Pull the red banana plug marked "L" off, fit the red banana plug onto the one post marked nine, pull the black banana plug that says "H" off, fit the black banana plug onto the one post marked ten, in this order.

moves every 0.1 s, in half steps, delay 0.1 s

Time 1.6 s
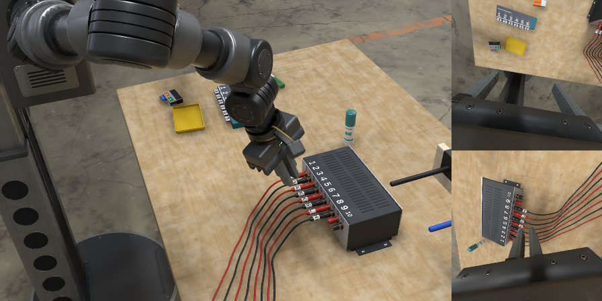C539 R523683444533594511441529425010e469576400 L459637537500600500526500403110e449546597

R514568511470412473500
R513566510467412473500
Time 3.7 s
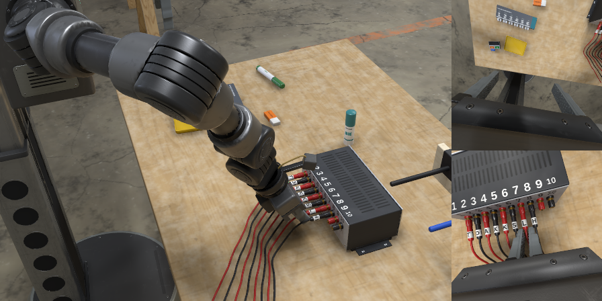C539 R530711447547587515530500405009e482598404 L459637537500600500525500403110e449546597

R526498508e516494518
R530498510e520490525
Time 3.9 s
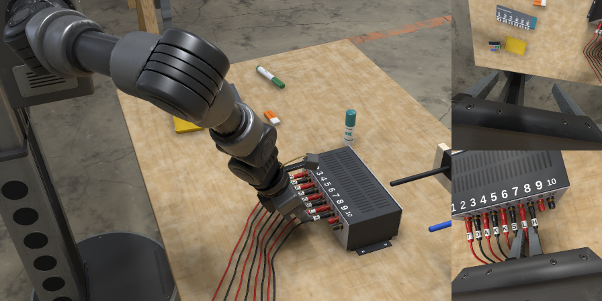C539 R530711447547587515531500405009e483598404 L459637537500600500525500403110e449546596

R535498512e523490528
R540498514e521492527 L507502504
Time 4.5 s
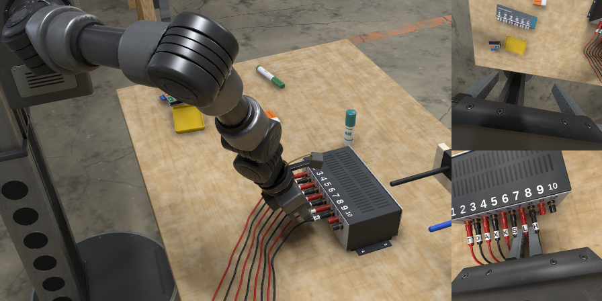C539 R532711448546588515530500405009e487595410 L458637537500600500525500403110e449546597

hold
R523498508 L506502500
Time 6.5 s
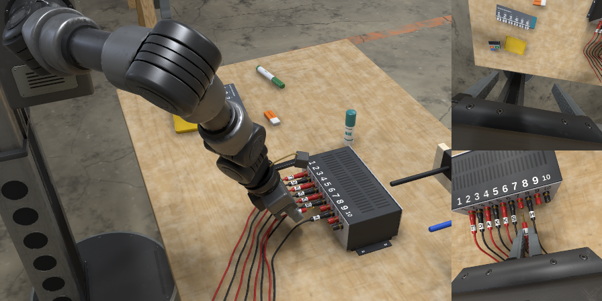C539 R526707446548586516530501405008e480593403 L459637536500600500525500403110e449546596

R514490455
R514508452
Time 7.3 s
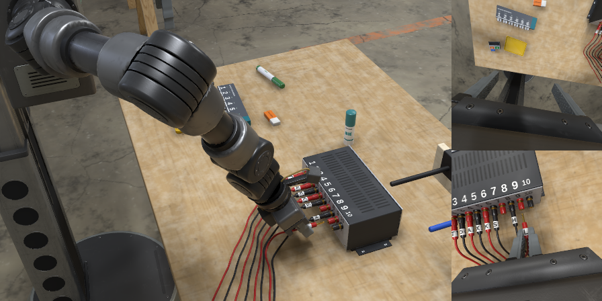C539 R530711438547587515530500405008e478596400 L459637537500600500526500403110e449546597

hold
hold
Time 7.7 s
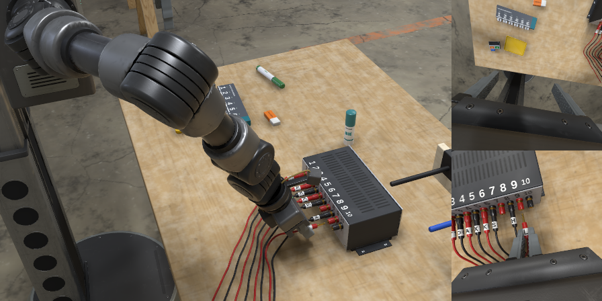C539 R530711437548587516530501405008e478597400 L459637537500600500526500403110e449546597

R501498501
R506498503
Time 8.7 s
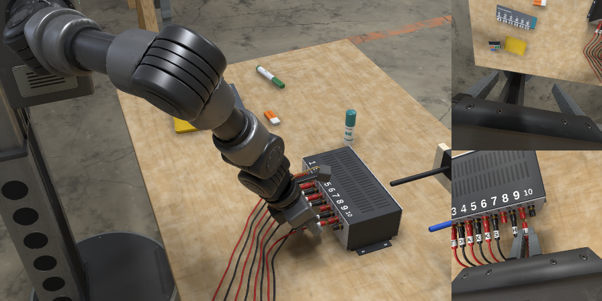C539 R535711439547587515530500405008e482596404 L459637537500600500525500403110e449546597

R530500510500500497500
R527500510
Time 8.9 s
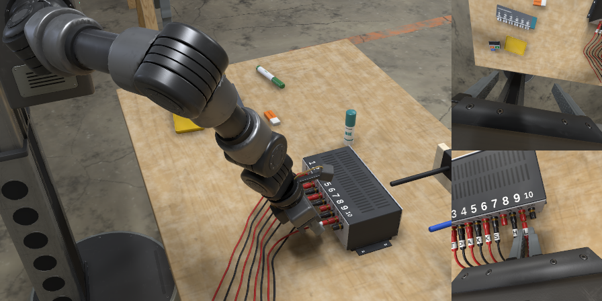C539 R536711439547587515531501405008e483596405 L458637537500600500525500403110e449546597

R520498508
R513498507
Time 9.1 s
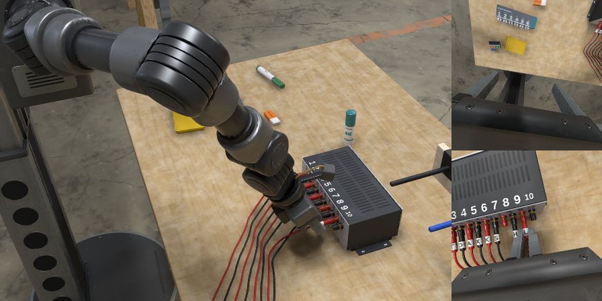C539 R536711439546587515531500405008e483596405 L458637537500600500525500403110e449546597

R504498504
R499498501
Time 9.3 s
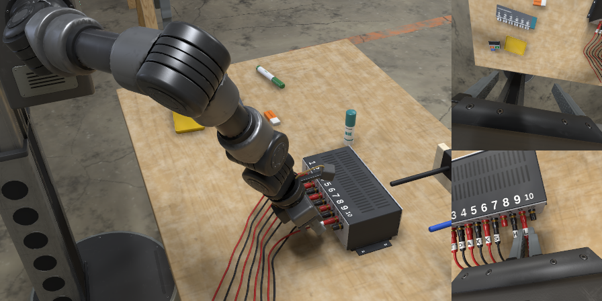C539 R536711439547587515530500405008e483596405 L459637537500600500525500403110e449546597

R494498500
hold
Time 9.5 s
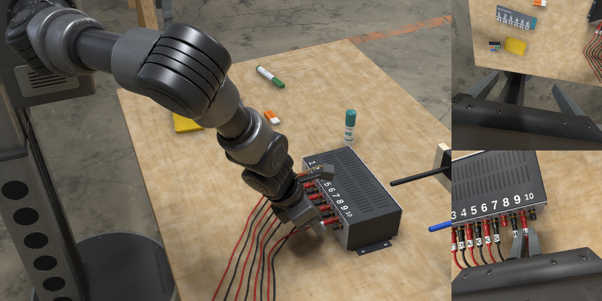C539 R536711439547587515530500405008e483596405 L459637537500600500526500403110e449546597

hold
R494498500500500500510
R494498500500500500504
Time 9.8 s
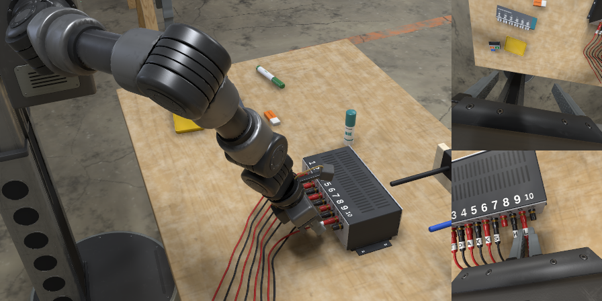C539 R537711439547587515530500405008e482596404 L459637537500600500526500403110e449546597

hold
hold
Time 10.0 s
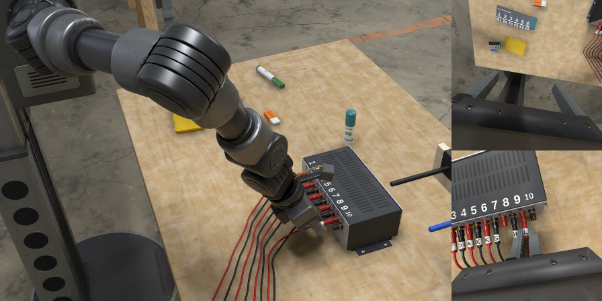C539 R537711439548587514530499405015e482596404 L459637537500600500526500403110e449546597

hold
R493498507
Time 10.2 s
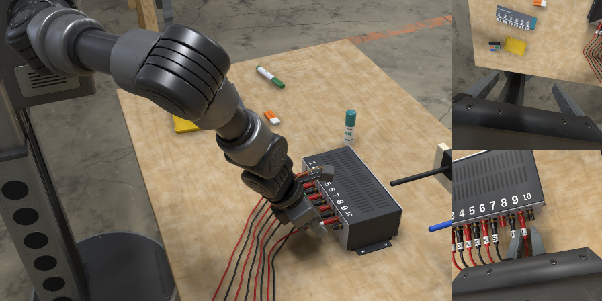C539 R537711439548587514530500404017e482596404 L459637537500600500526500403110e449546597

R494498503500498500500
R493500501
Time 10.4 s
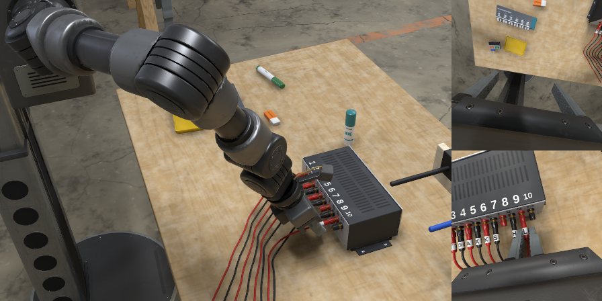C539 R536711439548587515530500405012e482596404 L459637537500600500526500403110e449546597

R489500497
R484500496
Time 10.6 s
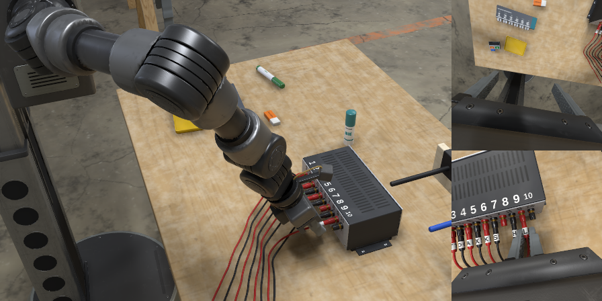C539 R536711439548586515530500405012e482596404 L459637537500600500526500403110e449546597

R480500494
R477500495
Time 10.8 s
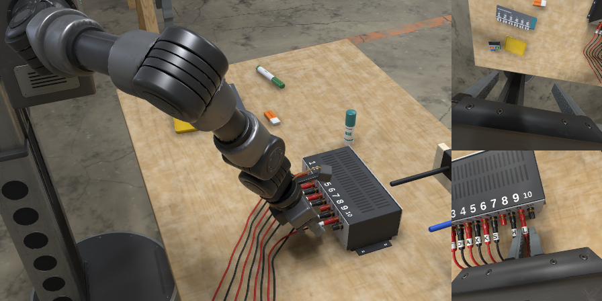C539 R536711439548586515530500405012e481596403 L459637537500600500526500403110e449546597

R475498495
R479490496
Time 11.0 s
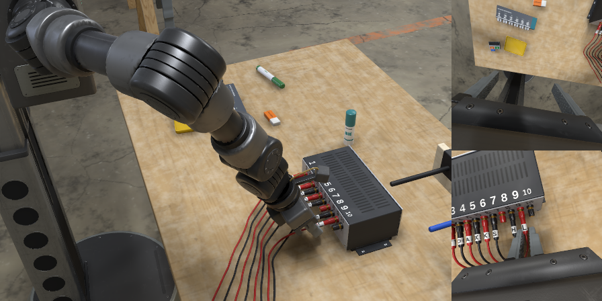C539 R535711438548586515530500405012e480596402 L460637537500600500526500403110e449546597

R489478497500500500497
R494472503
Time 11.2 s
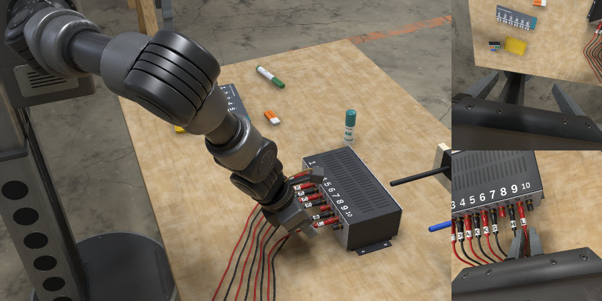C539 R532711438548586515530500405012e478596400 L459637537500600500526500403110e449546597

R494470506
R493478513
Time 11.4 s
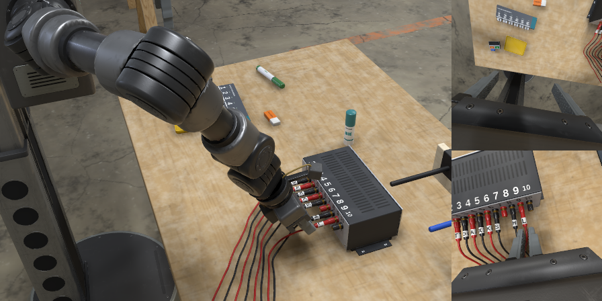C539 R531708437548586515530500405009e477594399 L459637537500600500525500403110e449546597

R492488520
R493502521
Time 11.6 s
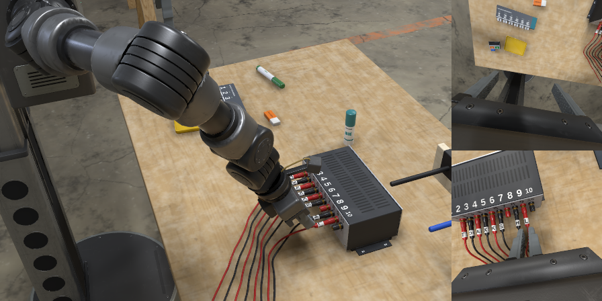C539 R531705438548586515530500405009e476592399 L459637537500600500526500403110e449546597

R497510517
R497516511
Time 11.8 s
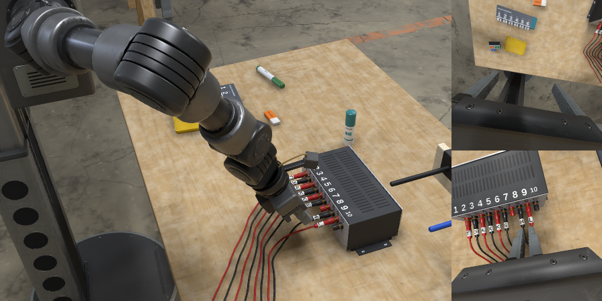C539 R530705441548586515530500405009e477592400 L459637537500600500526500403110e449546597

R500520506
R501520501
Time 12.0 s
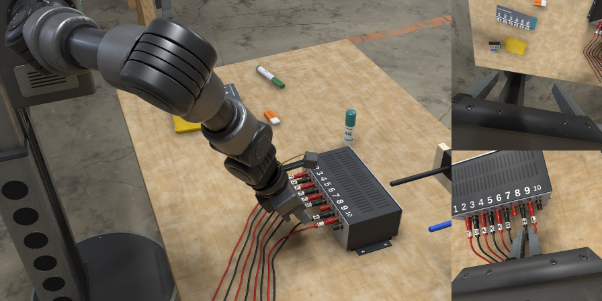C539 R530706442548586515530500405009e479593401 L459637537500600500526500403110e449546597

R503520500
R506514503
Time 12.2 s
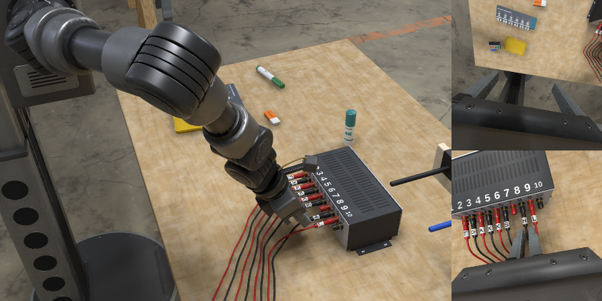C539 R530709442548587515530500405009e480595402 L459637537500600500526500403110e449546597

R507508504
R511504506
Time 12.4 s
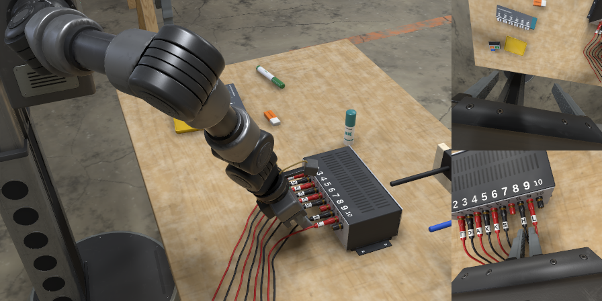C539 R530711443548586515530500405009e481596403 L459637537500600500526500403110e449546597

R516502504
R517500506
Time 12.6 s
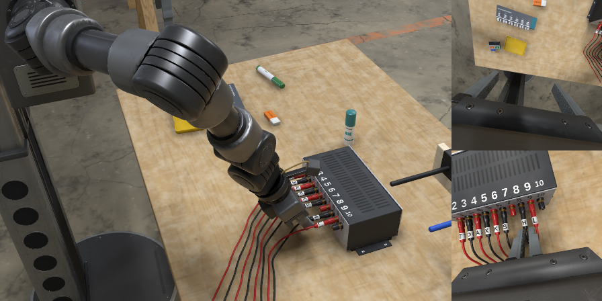C539 R531711443548587515530500405009e482596404 L459637537500600500526500403110e449546597

R518498507
R524498507
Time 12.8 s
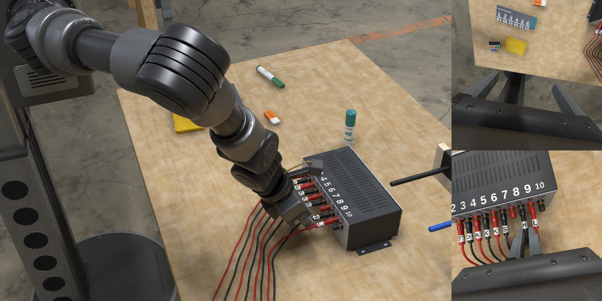C539 R532711443547587515530500405010e483596405 L459637537500600500525500403110e449546597

R524498507
R524498507
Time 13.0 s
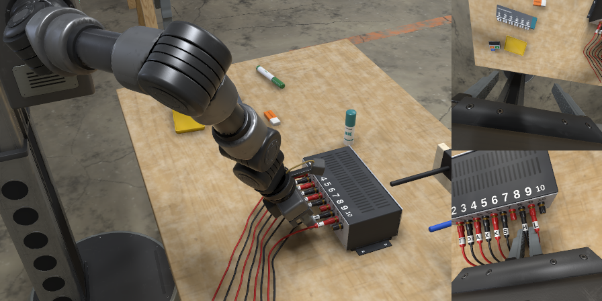C539 R533711444547587515530500405010e484596406 L459637537500600500525500403110e449546597

hold
hold
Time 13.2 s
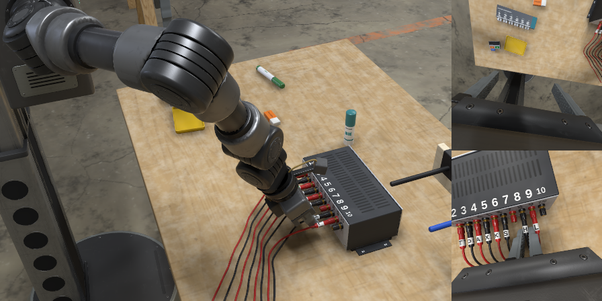C539 R534711444547587515530500405010e484596407 L459637537500600500525500403110e449546597

hold
hold
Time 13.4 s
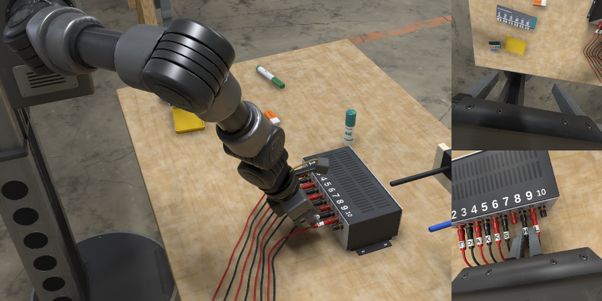C539 R535711444547587515530500405010e485596407 L459637537500600500525500403110e449546597

R506498503
R501500501501498499495
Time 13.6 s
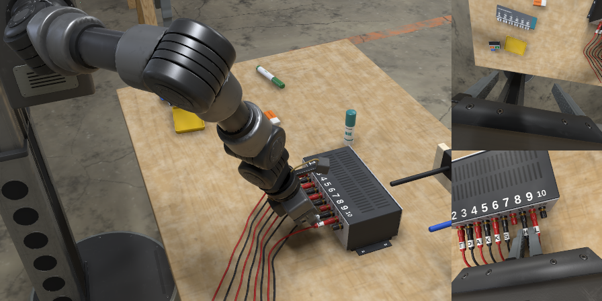C539 R535711444547587515530500405010e485596407 L459637537500600500526500403110e449546597

R500500500501498499495
R500500500500500500495
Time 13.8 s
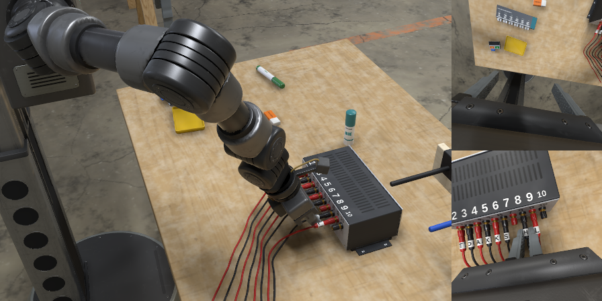C539 R535711444547587515530500405010e484596407 L459637537500600500526500403110e449546597

hold
R500500500500500500500
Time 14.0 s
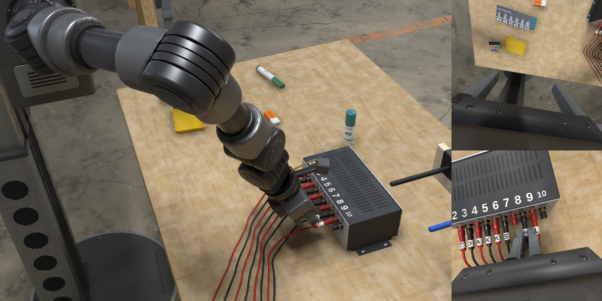C539 R535711444547587515531500405009e484596406 L459637537500600500526500403110e449546597

R493500499
R486500497
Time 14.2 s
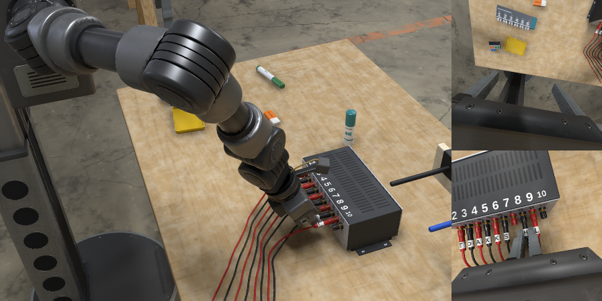C539 R535711444547587515531500405008e484596406 L459637537500600500526500403110e449546597

R477500495
R469500492
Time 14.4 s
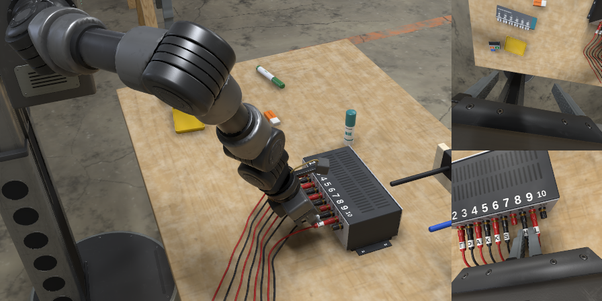C539 R535711444548586516531500405008e484596406 L459637537500600500526500403110e449546597

R463498489
R466496489 L493498499
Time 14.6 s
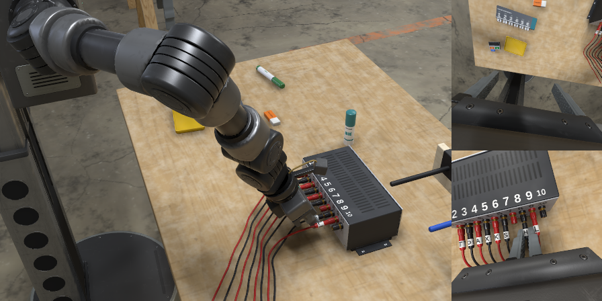C539 R534711444548586516531500405008e483596405 L460637537500600500526500403110e449546597

R480486494
R493478499
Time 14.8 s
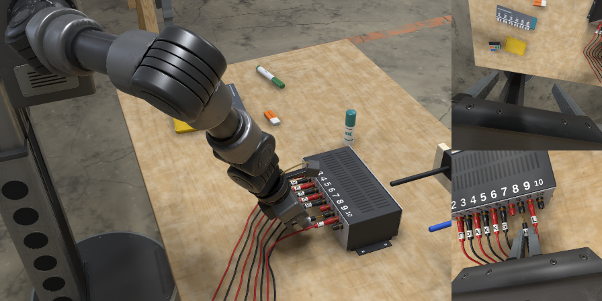C539 R531711443548587515531500405008e481596402 L459637537500600500526500403110e449546597

R499472496
R503470489
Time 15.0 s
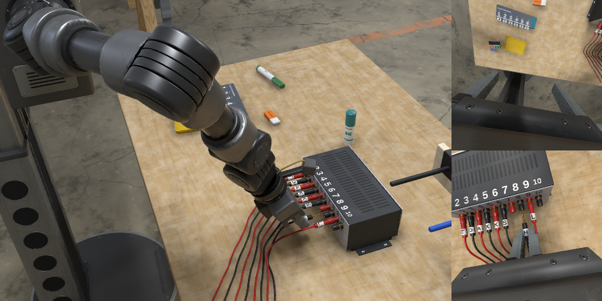C539 R529709442548586515531500405008e479595401 L459637536500600500525500403110e449546596

R507480467
R512494450
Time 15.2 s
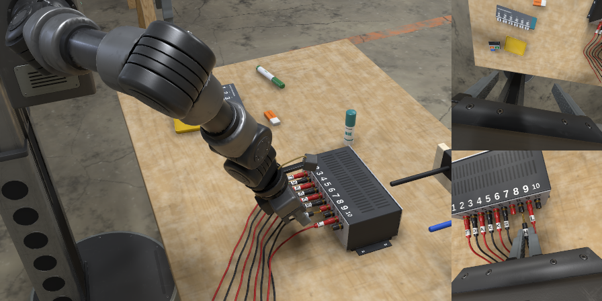C539 R529706441548587515531500405008e477592400 L459637537500600500525500403110e449546597

R514514457
R511526477
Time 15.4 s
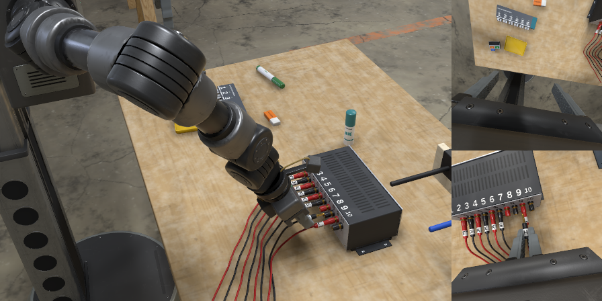C539 R530705438547587515531500405008e474592397 L459637537500600500526500403110e449546597

R507530493
R503524500
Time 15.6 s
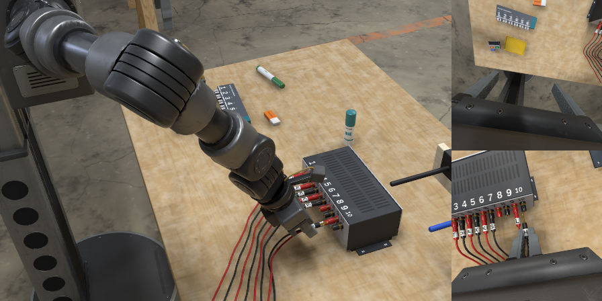C539 R531707434547587516531500405008e474594397 L459637536500600500526500403110e449546597

R503514503
R503508503
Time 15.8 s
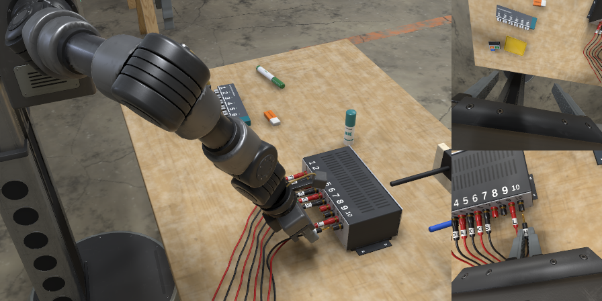C539 R532710433547587515531500405008e476596398 L459637537500600500526500403110e449546597

R503504500
hold
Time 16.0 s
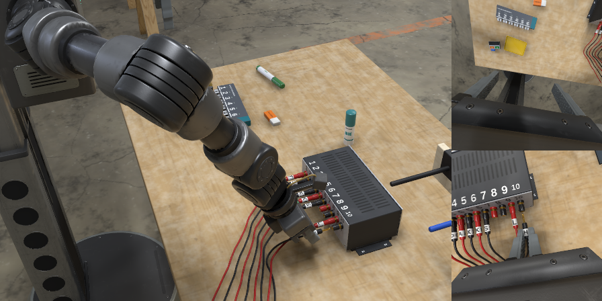C539 R533711433548587515531500405008e477597398 L459637537500600500526500403110e449546597

hold
hold
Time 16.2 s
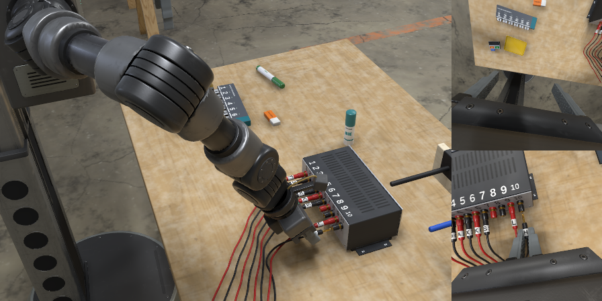C539 R533711433548587515531500405008e477597398 L459637537500600500526500403110e449546597

hold
hold
R503498503
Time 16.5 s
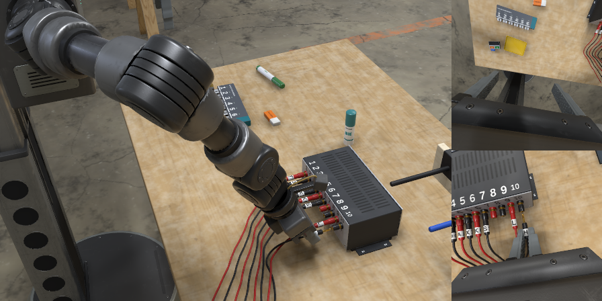C539 R533711433548587515531500405008e477597398 L459637537500600500526500403110e449546597

R506498503
R510498504
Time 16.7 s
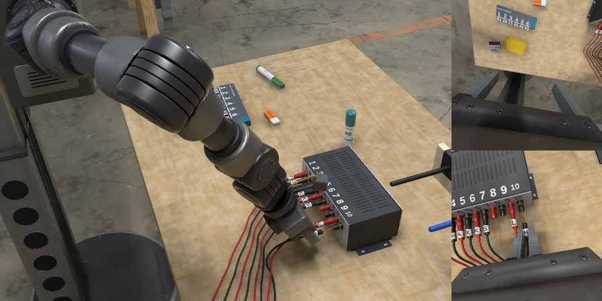C539 R533711433548587515531500405008e477597399 L459637537500600500526500403110e449546597

R513498504
R514498506
